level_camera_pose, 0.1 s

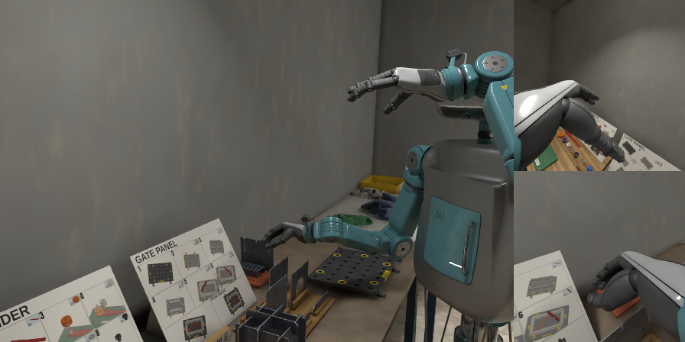R 42 491 1422, -85 51 -11, -21 -14 97, 18, tips 15 30 124, 21 63 125, 4 63 125. L 234 15 929, -64 49 59, 76 30 57, 96, tips 15 12 123, 21 -106 124, 4 -106 125. Camera 686, 0 17 99, 100 -1 0
R511623606415551489479486597018t500500500i500500500m500500500 L559504482436549559576530557096t500500500i500500500m500500500

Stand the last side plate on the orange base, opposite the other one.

R512623596419553475462486592018t500499499
